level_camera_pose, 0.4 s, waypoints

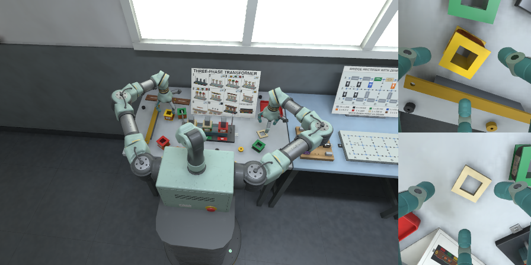R 365 1085 837, 0 100 0, -96 0 -27, 77, tips 0 -47 147, 40 23 147, -40 23 147. L -238 1085 989, 0 100 0, 73 0 -68, 85, tips 0 51 147, 44 -25 147, -44 -25 147. Base. Camera 1175, -3 81 59, 100 3 0
R591771459500600500404500473077t500500500i500500500m500500500 L441771497500600500573500432085t500500500i500500500m500500500 B500500500

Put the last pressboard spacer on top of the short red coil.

R591789459500600500404500473077 L441771497500600500573500432086
